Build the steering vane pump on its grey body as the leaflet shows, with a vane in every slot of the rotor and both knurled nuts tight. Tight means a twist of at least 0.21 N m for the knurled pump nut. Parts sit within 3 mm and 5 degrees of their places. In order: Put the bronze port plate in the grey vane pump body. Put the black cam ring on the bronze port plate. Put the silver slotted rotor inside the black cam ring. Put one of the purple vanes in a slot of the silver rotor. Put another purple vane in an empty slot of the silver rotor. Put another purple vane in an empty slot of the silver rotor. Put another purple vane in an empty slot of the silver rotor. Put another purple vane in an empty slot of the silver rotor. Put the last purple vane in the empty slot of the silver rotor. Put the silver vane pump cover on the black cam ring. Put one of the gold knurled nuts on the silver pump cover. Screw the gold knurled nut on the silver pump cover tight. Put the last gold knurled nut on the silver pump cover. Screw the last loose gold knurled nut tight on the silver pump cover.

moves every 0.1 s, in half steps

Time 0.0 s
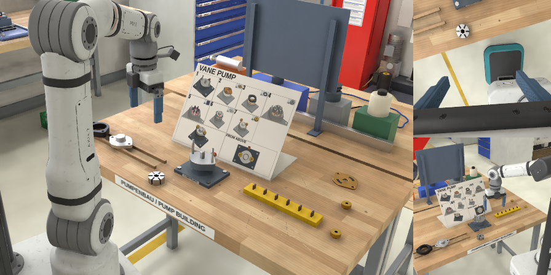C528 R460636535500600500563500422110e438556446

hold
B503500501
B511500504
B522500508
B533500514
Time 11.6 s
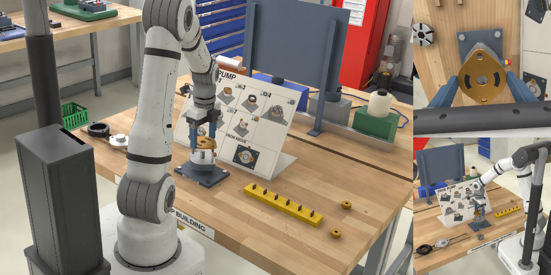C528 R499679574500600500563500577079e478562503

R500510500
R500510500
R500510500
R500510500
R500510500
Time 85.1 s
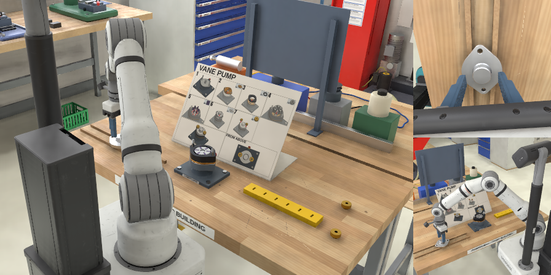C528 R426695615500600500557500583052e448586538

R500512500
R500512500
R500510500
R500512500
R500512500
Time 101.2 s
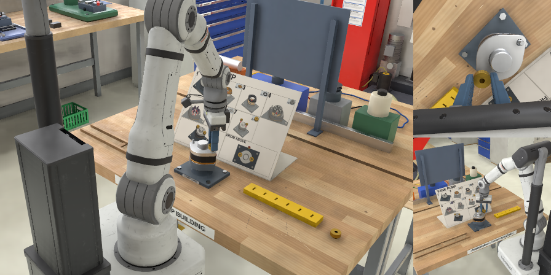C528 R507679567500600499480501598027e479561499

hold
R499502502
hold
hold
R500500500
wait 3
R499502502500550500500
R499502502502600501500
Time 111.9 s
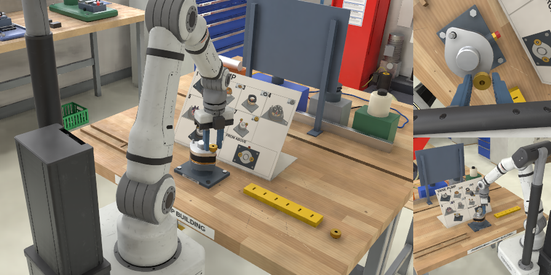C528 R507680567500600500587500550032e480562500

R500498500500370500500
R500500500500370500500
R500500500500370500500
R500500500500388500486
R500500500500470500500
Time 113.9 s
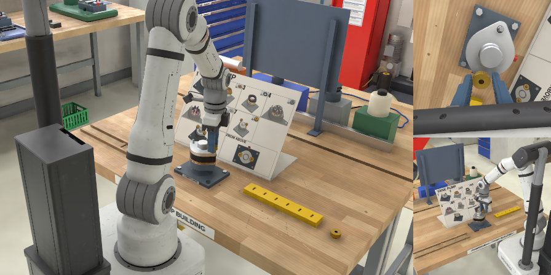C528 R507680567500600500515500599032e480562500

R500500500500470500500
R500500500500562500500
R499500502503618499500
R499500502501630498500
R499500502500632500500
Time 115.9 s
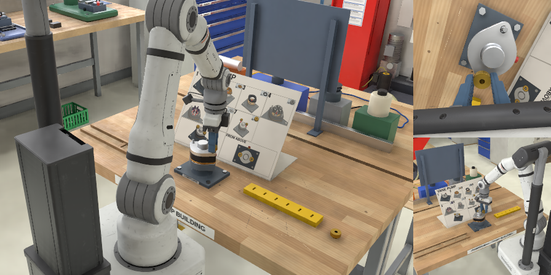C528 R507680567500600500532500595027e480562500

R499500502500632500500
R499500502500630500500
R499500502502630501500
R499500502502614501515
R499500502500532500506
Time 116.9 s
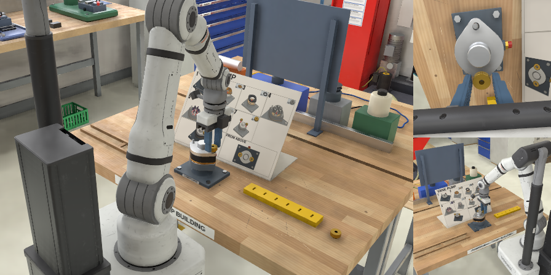C528 R507680567500600500556500583033e480562500

R501500498500370500500
R500500500500388500486
R500500500500470500500
R500500500500562500500
R500500500500618500500
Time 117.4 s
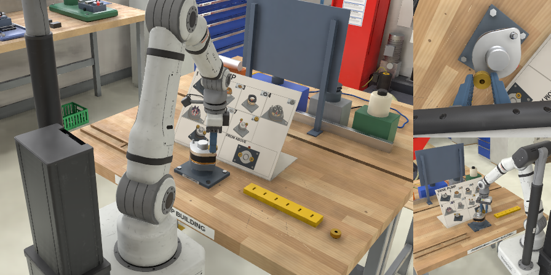C528 R507680567500600499511501599027e480562500

R499500502500630500500
R499500502503630499500
R499500502501630498500
R499500502500630500500
R499500502500614500514
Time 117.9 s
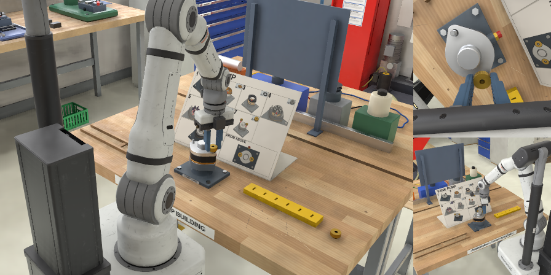C528 R507680567500600499594500534027e480562500

R499500502502532501506
R499500502502438501500
R500500500500384500500
R500500500500372500500
R500500500500370500500
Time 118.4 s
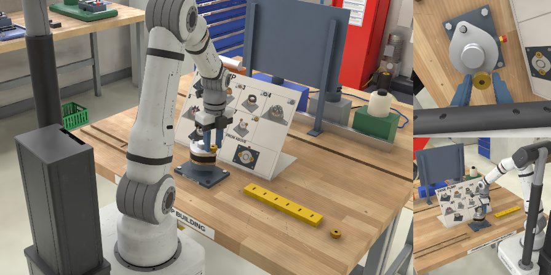C528 R507680567500600500574500568033e480562500

R501498498500370500500
R501498498501370498500
R500500500501378498500
R500500500500420500500
hold
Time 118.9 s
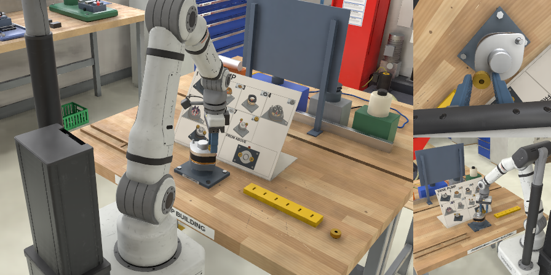C528 R507680567500600500485500599033e480562500

R500500500500494500500
hold
hold
R500500500500552500486
R500500500500600500500
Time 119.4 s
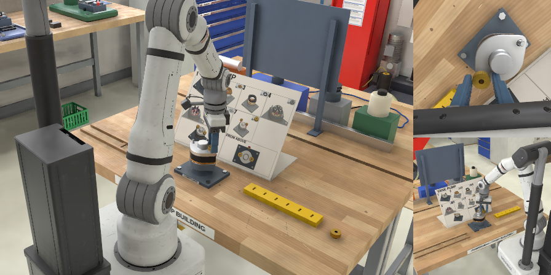C528 R507680567500600500490500599033e480562500

R500500500500628500500
R500500500500628500500
R499498502500630500500
R499498502500630500500
R499498502502630501500
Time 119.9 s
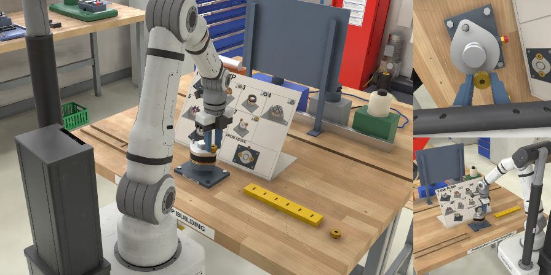C528 R507680567500600499585500553027e480562500

R499498502502612501515
R499498502500530500505
R499498502500438500500
R499498502500382500500
R500500500500370500500
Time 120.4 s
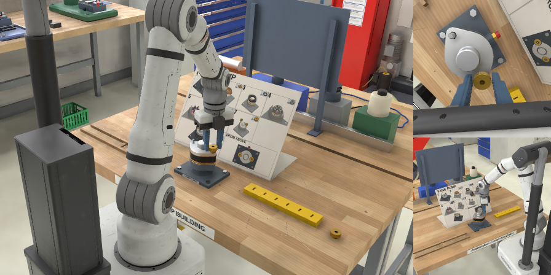C528 R507680567500600500587500550032e480562500

R500500500500370500500
R500500500500370500500
R501500498500372500500
R501500498500388500486
R500500500500470500500
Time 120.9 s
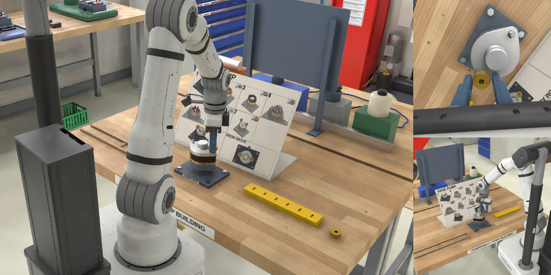C528 R507680567500600500496500600032e480562500

R500500500500562500500
R500500500500616500500
R499500502500630500500
R499500502500632500500
R499500502500632500500
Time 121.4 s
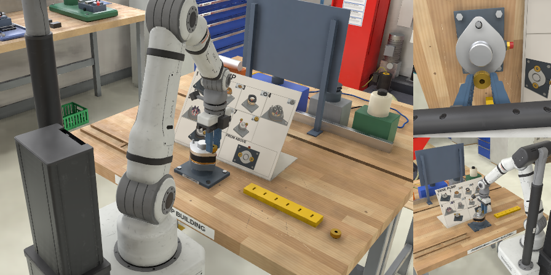C528 R507681567500600499570501571026e480562500

R499500502500630500500
R499500502500614500515
R499500502500530500506
R499500502501438498500
R499500502501384498500
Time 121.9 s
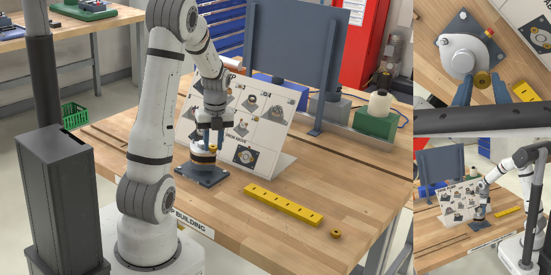C528 R507681567500600500595500530032e480562500

R500498500500372500500
R500498500500370500500
R500500500500370500500
R500500500500370500500
R500500500500388500486
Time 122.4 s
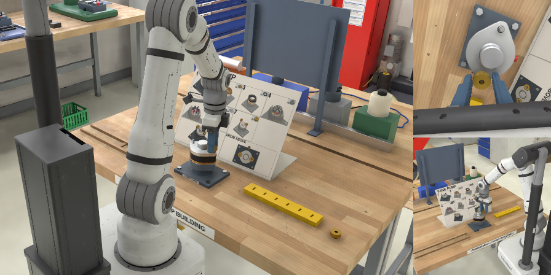C528 R507680567500600500515500599032e480562500

R500500500500470500500
R500500500500562500500
R501500503500618500500
R499500502500630500500
R499500502500632500500
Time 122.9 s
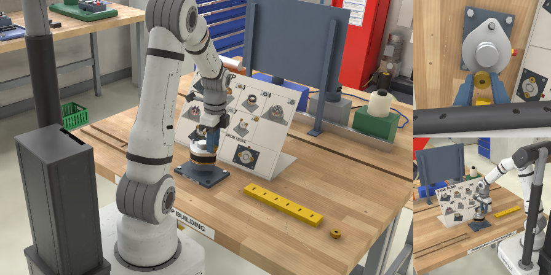C528 R507681567500600500552500585027e480562500

R499500502500632500500
R499500502500632500500
R499500502500614500515
R499500502500530500505
R499500502500440500500
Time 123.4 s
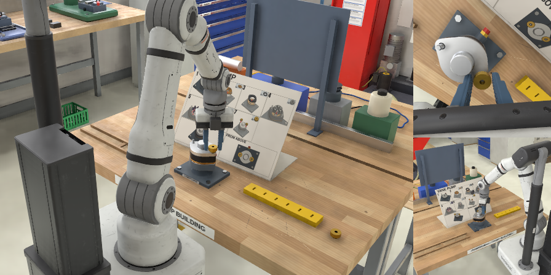C528 R507681567500600500600500510032e480562500

R500500500500384500500
R501498498500372500500
R500498500500370500500
R500500500500370500500
R500500500500370500500
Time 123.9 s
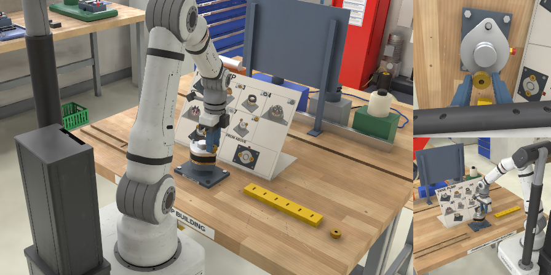C528 R507681567500600500536500593032e480562501

R500500500500388500486
R500500500500470500500
R500500500500562500500
R500500500500618500500
R499500502503630499500
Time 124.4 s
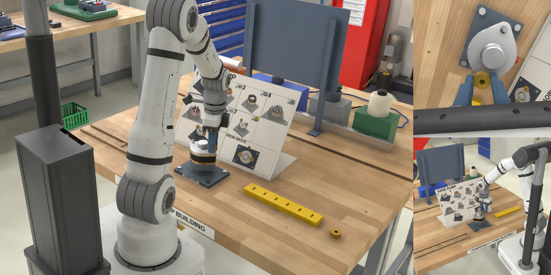C528 R507681567500600499532501595027e480562501

R499500502501630498500
R499500502500630500500
R499500502500630500500
R499500502502614501514
R499500502502530501506
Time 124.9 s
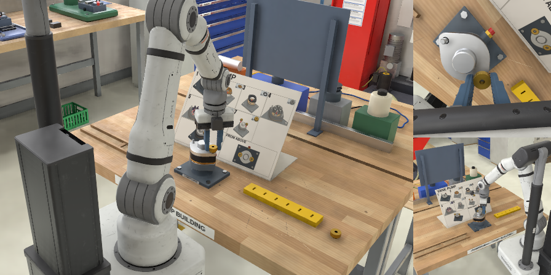C528 R507681567500600499597500523027e480562500

R499500502500438500500
R499498502500382500500
R500498500500370500500
R501498498500370500500
R500500500500370500500
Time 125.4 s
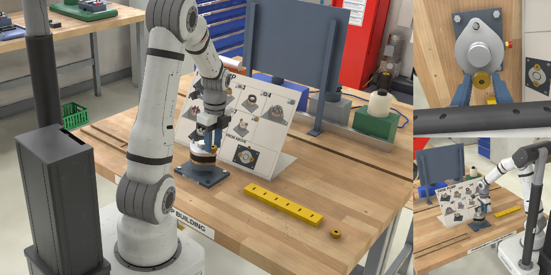C528 R507680567500600500556500583033e480562500

R500500500500370500500
R500500500500388500486
R500500500500470500500
R500500500500562500500
R500500500500618500500
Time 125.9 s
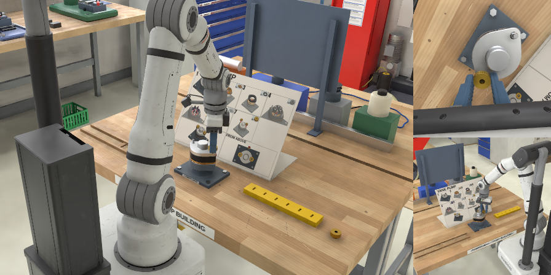C528 R507681567500600499501501600027e480562501

R499500502500630500500
R499500502500632500500
R499500502500632500492
R499500502500632500500
R499500502500614500515
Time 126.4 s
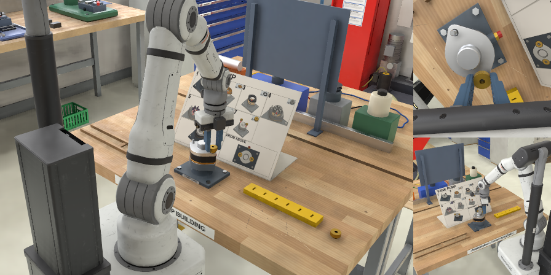C528 R507681567500600500594500534026e480562500

R499500502500532500506
R499500502500440500500
R500500500500384500500
R500500500501372498500
R500500500501370498500
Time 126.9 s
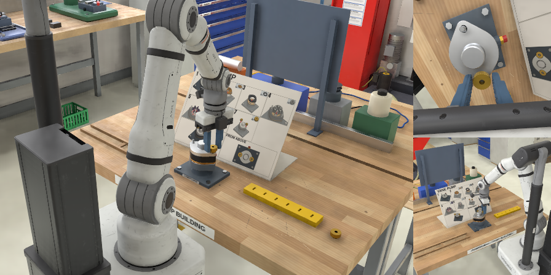C528 R507681567500600500573500568032e480562500

R500500500500370500500
R500498500500370500500
R500500500500380500500
R500500500500420500500
R500500500
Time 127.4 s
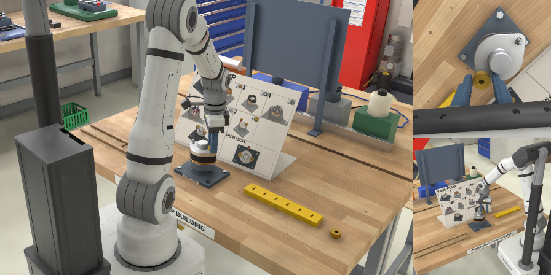C528 R507681567500600500486500599032e480562501

hold
hold
R500500500500550500486
R500500500500600500500
R500500500500628500500
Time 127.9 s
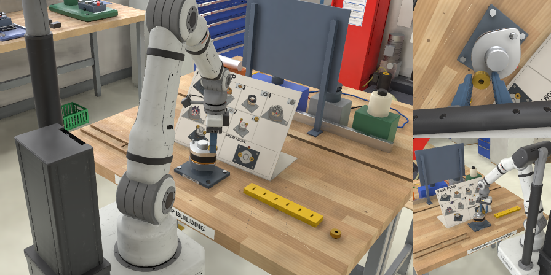C528 R507681567500600499511501599028e480562501

R499498502500628500500
R499498502500628500500
R499498502500630500500
R499498502500630500500
R499498502500614500515
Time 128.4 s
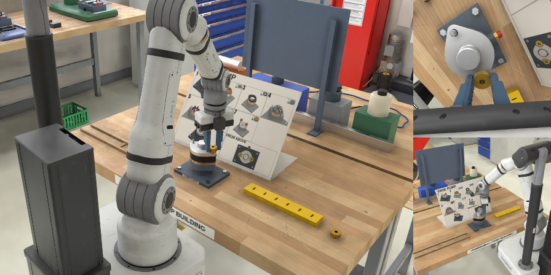C528 R507681567500600499594500533027e480562501

R499498502502530501506
R499500502500438500500
R500500500500382500500
R500500500500372500500
R501500498500370500500
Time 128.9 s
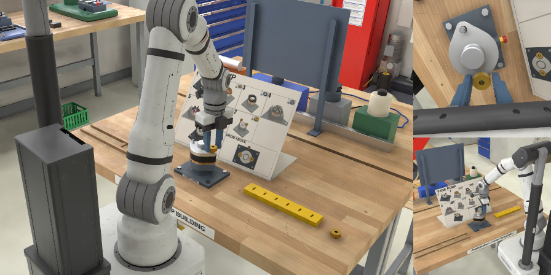C528 R507681567500600500573501568033e480562501

R501500498501370498500
R500500500501370498500
R500498500500388500486
R500500500500470500500
R500500500500562500500
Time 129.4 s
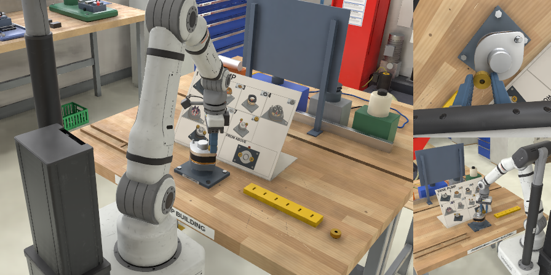C528 R507681567500600500494500600028e480562500

R499500502500618500500
R499500502502630501500
R499500502502632501500
R499500502500632500500
R499500502500630500500
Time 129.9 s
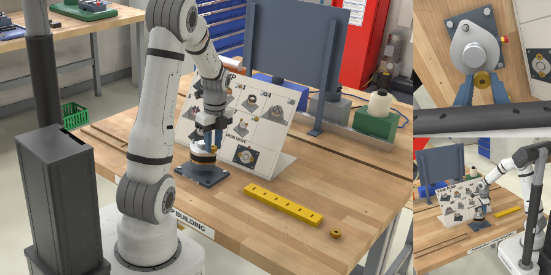C528 R507681567500600500585500553027e480562500

R499500502500612500514
R499500502502530501505
R499500502500438500500
R501500498500384500500
R500500500500372500500
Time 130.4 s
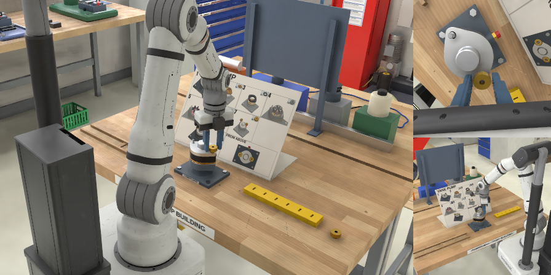C528 R507681567500600500587500550032e480562501

R500500500500370500500
R500500500500370500500
R500500500500370500500
R500498500500386500486
R500498500500470500500
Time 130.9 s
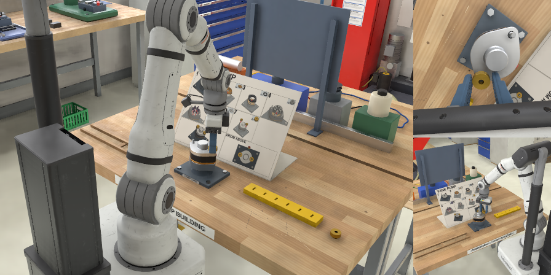C528 R507681567500600500496500600032e480562501

R500500500500562500500
R499500502503618499500
R499500502500630500500
R499500502500632500500
R499500502500632500500
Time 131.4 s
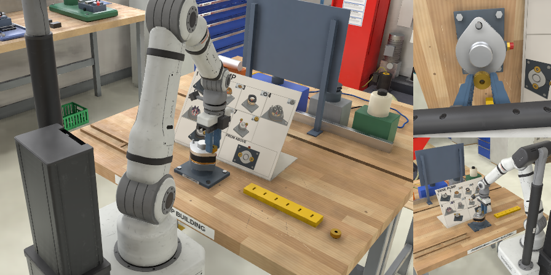C528 R507681567500600499570500571026e480562501

R500500500500630500500
R500500500500620500514
R500500500500460500506
hold
hold
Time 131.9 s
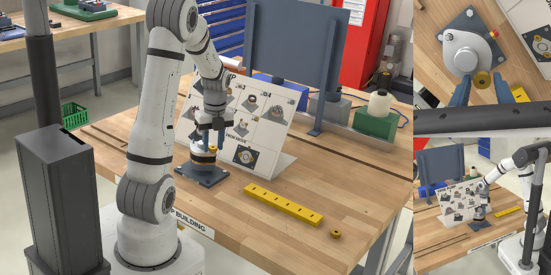C528 R507681567500600500590500543040e480562501

hold
hold
R500498500500454500500
R500500500500408500500
R500500500501382498500
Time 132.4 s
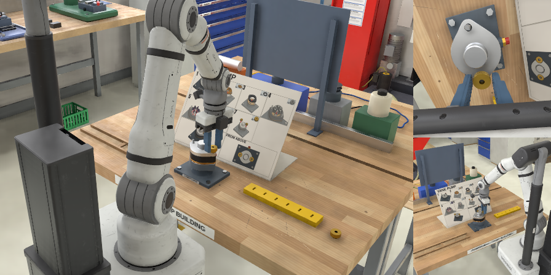C528 R507681567500600499568501573032e480562501

R498500499501382498500
R498498499500380500500
R501500498500388500486
R503500499500426500500
hold
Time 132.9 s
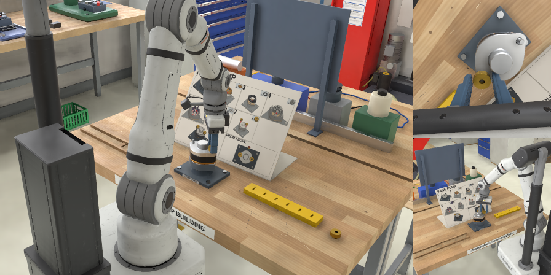C528 R507681567500600500482500598030e480562500

R500498500500494500500
hold
hold
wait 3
R500500500500512500500
R500500500500522500500
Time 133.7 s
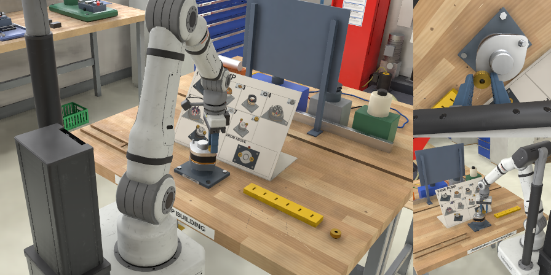C528 R507681567500600500482500598027e480562500

R498500499500530500500
R498500499500530500500
R500500500500530500500
R500500500500528500500
R500500500500528500500
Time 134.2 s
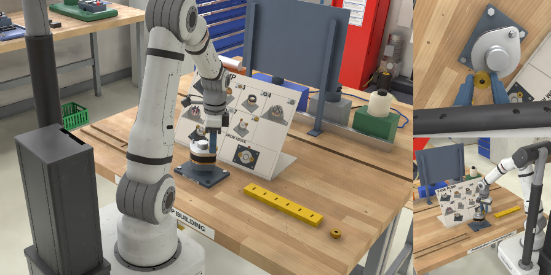C528 R507681567500600500506500600027e480562500

R500500500500528500500
R500500500500496500500
hold
hold
hold
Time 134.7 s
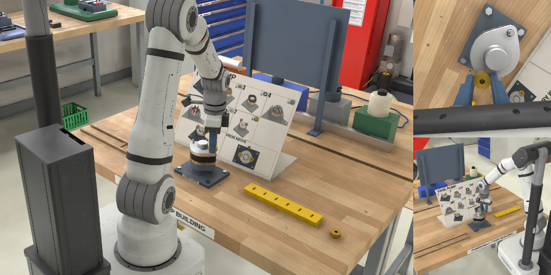C528 R507681567500600500509500600026e480562500

hold
R500500500500500500515
R500500500502500501506
hold
hold
hold
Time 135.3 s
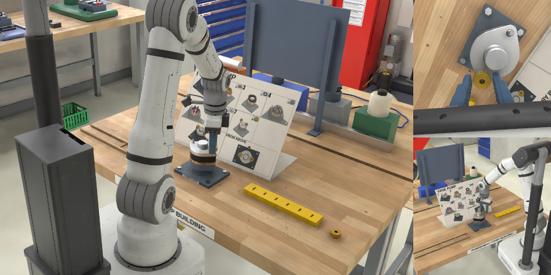C528 R507681567500600500509500600032e480562500

hold
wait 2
R501474498498500499514
R508446493
R525424479500502500500
R544422463500506500500
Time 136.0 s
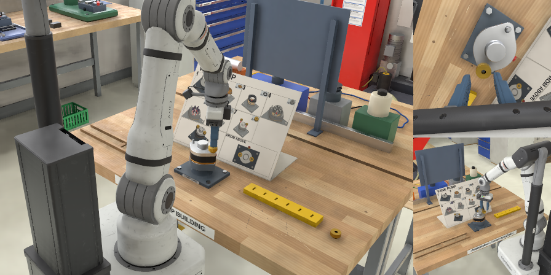C528 R509672565500600500509500600042e478560495

R564436448500510500500
R577456439500510500500
R585478431500512500500
R588492428498512499500
R589504427498514499500
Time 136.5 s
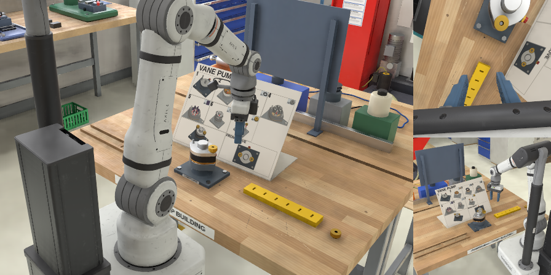C528 R528662550500600500519500598046e478558484

R588512428498514499500
R588520428498514499500
R587526430498514499500
R587530430499514497500
R587534430499516497500
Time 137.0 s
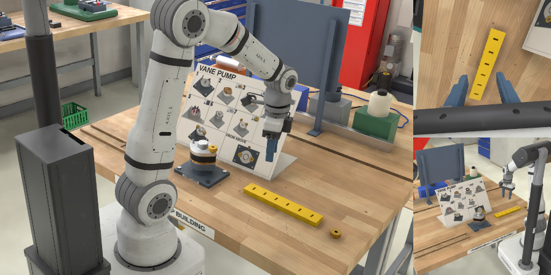C528 R550667532500600500531500595046e486559484

R587536432498516499500
R585540431500514500500
R584544433501512498500
R582548432499514497500
R580552436498512499500
